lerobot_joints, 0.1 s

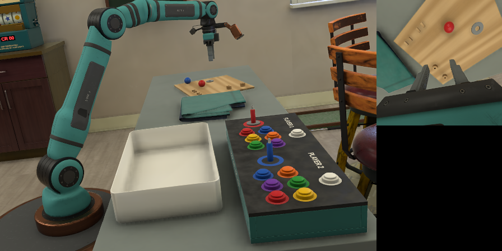R joints -34 27 69 0 84 53, 782 478 903, -1 -1 -100, 34 94 -1, 48. Base. Camera 393 -1473 1238, 11 94 -32, 98 -16 -12
{"j1.pos": -33.6, "j2.pos": 27.3, "j3.pos": 69.2, "j4.pos": -0.2, "j5.pos": 83.7, "j6.pos": 53.5, "grip.pos": 44, "forward.pos": 0.0, "left.pos": 0.0, "turn_left.pos": 0.0}

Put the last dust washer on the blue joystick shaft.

{"j1.pos": -37.4, "j2.pos": 32.8, "j3.pos": 61.6, "j4.pos": 0.1, "j5.pos": 85.6, "j6.pos": 57.3, "grip.pos": 43, "forward.pos": 0.0, "left.pos": 0.0, "turn_left.pos": 0.0}
